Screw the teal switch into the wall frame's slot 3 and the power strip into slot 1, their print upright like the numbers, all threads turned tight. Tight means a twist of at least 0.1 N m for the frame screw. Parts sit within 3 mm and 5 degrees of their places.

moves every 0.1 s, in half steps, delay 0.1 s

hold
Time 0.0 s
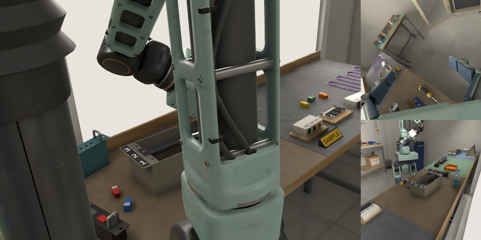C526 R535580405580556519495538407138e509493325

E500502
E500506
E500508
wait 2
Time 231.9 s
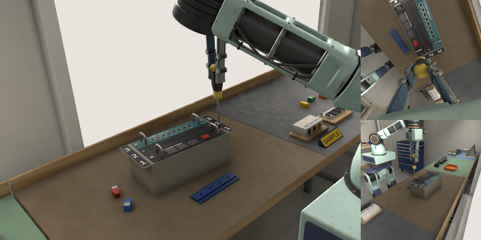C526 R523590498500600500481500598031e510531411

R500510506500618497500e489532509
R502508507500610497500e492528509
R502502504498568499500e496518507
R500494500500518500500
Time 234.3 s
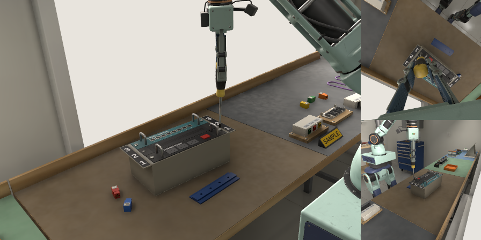C526 R527589498501600500528499404031e531504412

R498498506500384503500
R495498506502392501500
R496498505502432501500
hold
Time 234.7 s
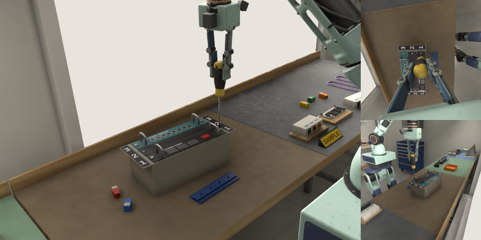C526 R526589500500600500585500447031e537500414

R500500500500496500500
hold
hold
R501508498e492506501
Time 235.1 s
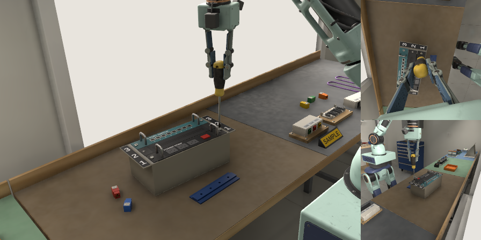C526 R526589500500600500586500448031e537500414

R501514498500508500500
R503510497500550500500
R504506495498592499500e474516491
R502506494498612499500
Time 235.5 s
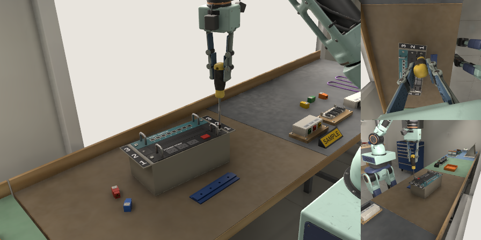C526 R527590499499600500570501429031e534502413

R501506493500618497500e464524487
R499506492500618497500
R499506492498618499500e464528487
R497508492498618499500
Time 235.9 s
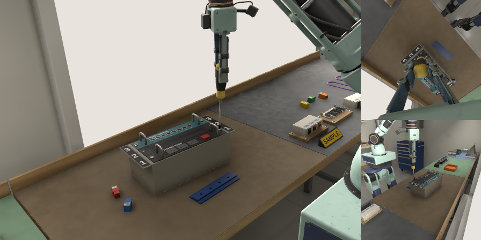C526 R527590497499600500480500402031e527507410

R494508492497618497500e461534490
R492508493497616497500e461538493
R493508496498618499500e464540496
R491508498498618499500e467540498
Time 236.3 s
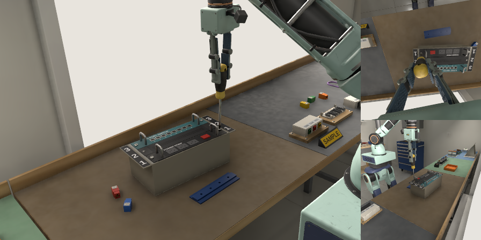C526 R526590496499600500412499453031e520514408

R491508498498618499500e469540499
R492508501498618499500e470540501
R492508501498618499500e473540503
R492508503500618497500e478538504
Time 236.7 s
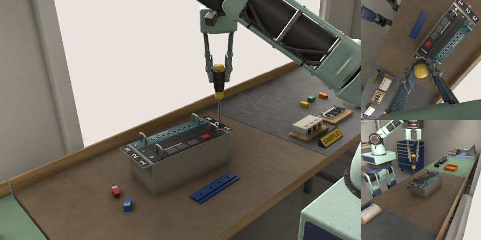C526 R525590496499600500404499528031e514521409

R493508505500618497500e479540506
R495510506498618499500e481540510
R496510507498618499500e484538510
R498510506500618497500e485536508
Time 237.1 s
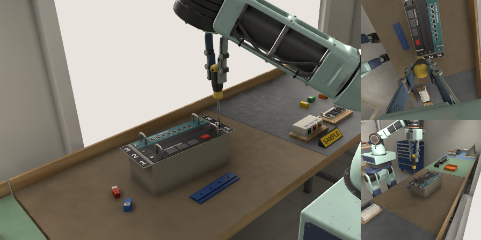C526 R523590498499600500470500595031e511529411

R499510507500618497500e488534511
R502510507498618499500e490534512
R505508507498610499500e492530512
R502502504500568497500
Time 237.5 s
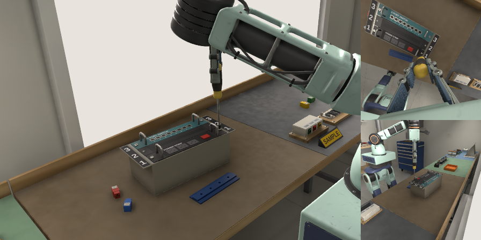C526 R524590499499600500544501590031e509535413

R500494500500518497500
R498492496500456500500
R498494493500408500500e505478491
R498498493502388501500
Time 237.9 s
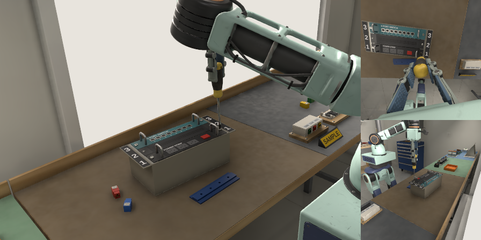C526 R524589499500600500540500592031e510533412

R498500493500384500500e508474488
R501498493500384500500
R501500493499384502500e512470489
R502500494499386502500
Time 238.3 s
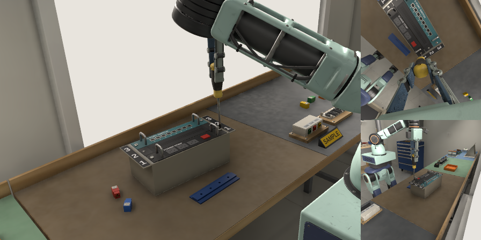C526 R523589497500600500446500584031e512526410

R504498495502384501500e516466490
R507498495502384501500
R507498495500384500500e522466496
R507498498500384500500e523468501
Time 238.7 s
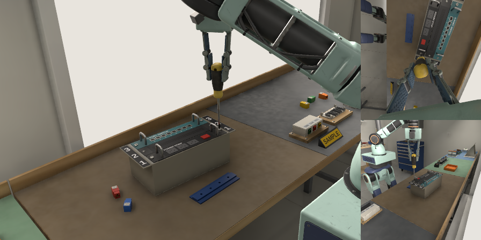C526 R524589496500600500403500523031e516518408

R507500501499384502500
R507500501499384502500e529466504
R507498504502384501500
R506498505502384501500e530470505
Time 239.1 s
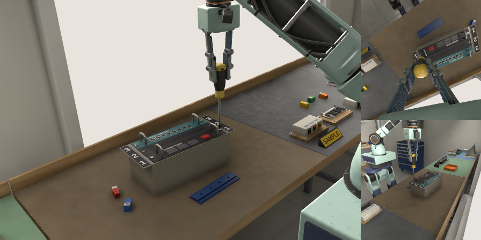C526 R526589496500600500427500431031e523511409

R505498507500384500500e529474509
R502500507500384500500e531474511
R499500507502386501500
R501498508502384501500e533476510
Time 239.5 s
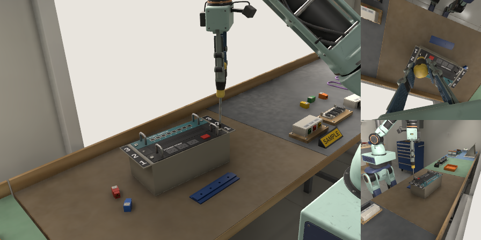C526 R527589498500600500506500400031e530505411

R499498507500384500500
R496500507499384502500e529482512
R496498505500392503500e525486511
R497498503502432501500
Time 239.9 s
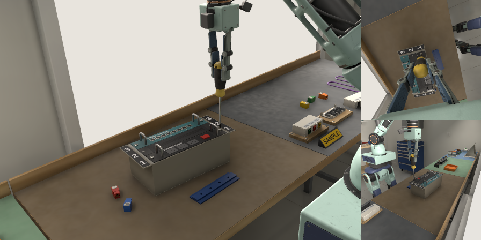C526 R526589499500600499579500439031e536501414

R499498502502476501500
hold
hold
R501508498
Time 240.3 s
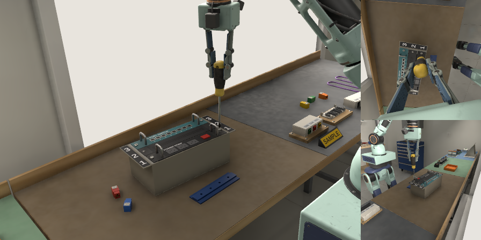C526 R526589500500600500585500448031e537501414

R501516498498508499500
R503512497498548499500
R505506494498592499500e474514491
R504506493500614497500e465520486
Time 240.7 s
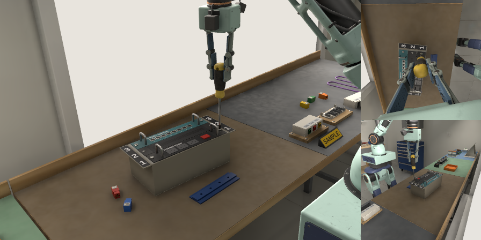C526 R527590499499600500570500429031e534502413

R501506493500618497500e464524487
R499508492500618497500
R499508492498618499500e462530489
R498508493498618499500e461534490
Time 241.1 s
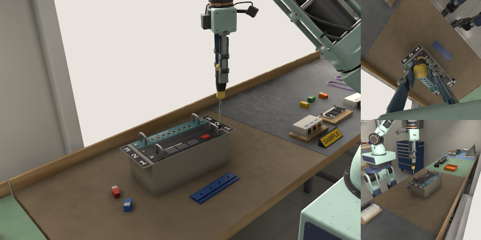C526 R527590497499600501490501400031e527507410

R494508495497618497500e461536493
R492508493497618497500e463536494
R494508495498616499500e464538493
R493508496498618499500e466540497
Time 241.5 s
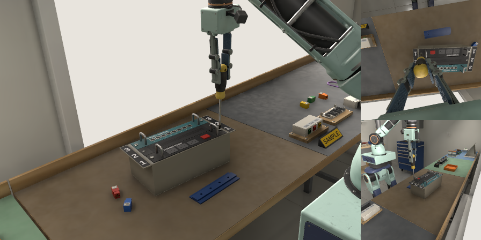C526 R526590496499600500417499444031e520514408

R491508498497618497500e469540499
R492508501497618497500e472542502
R492508501498618499500e473542503
R492510503500618497500e475542505
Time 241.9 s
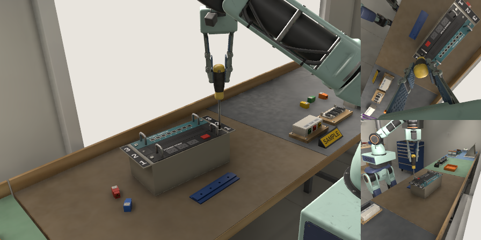C526 R525590496499600500408499538031e514521408

R493510505498618496500e478540507
R495510506498618499500e482540511
R498510506498618499500e484538510
R499510507500618497500e485538511
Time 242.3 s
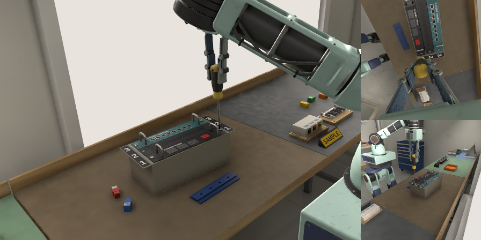C526 R524590497499600500470500595031e511529410

R499510507500618497500e487536512
R502510507498618499500e490534512
R505508507498610499500e491530511
R502502504500570497500
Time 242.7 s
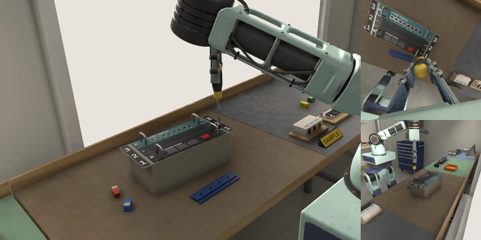C526 R524590499499600500545500590031e509535413

R499494502500516497500
R498494499500456497500
R500496494500408500500e505480491
R498498493500388503500
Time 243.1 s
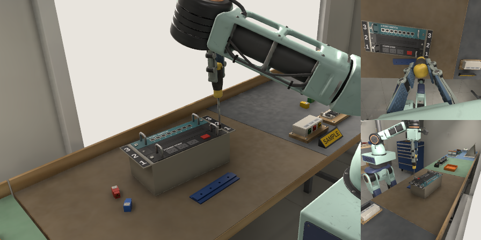C526 R524589499500600500530500595031e509533412

R497498492499384502500e509470487
R499498492500384500500e509472487
R502500491500384500500
R505500494500384500500e516466490
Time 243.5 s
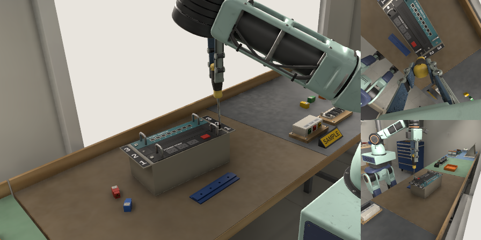C526 R523589497500600500446500584031e512526410

R507498495500384503500e517468493
R505498497500384503500e518468494
R505498497500384500500
R507498498500384500500e524464497
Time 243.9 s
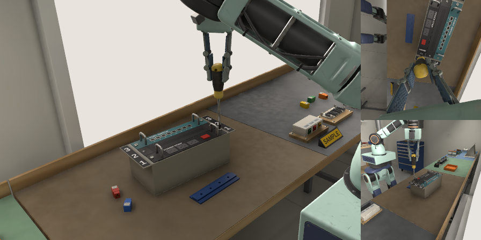C526 R525589496500600500401500512031e516519408

R507498501500384500500
R506500502502384501500e530464502
R506500502502386501500
R507498504500384500500e530470508
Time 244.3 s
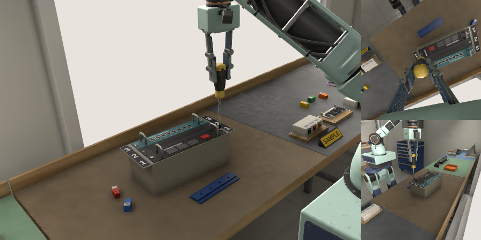C526 R526589496500600500427500432031e523511408

R505498507500384500500e529474509
R503500508500384500500e532474512
R500498506499384502500e532476512
R499498507500384503500
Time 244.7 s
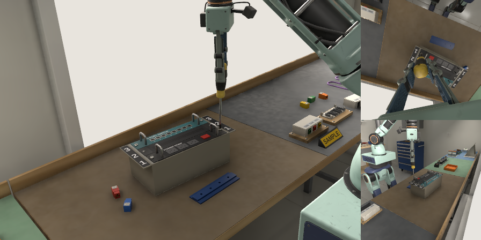C526 R527589498500600499506499400031e529505411

R499500507502384501500e532478512
R498498506502384501500
R493498505502392501500e525486511
R496498505502432501500
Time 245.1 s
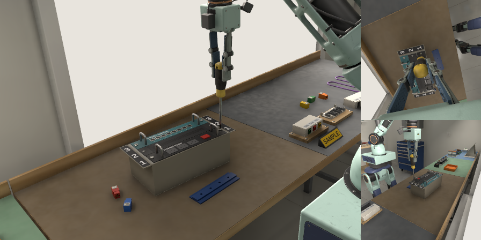C526 R527589499500600500573500432031e536501413

R500500500500476500500
R501500498
hold
R500502500500500500500
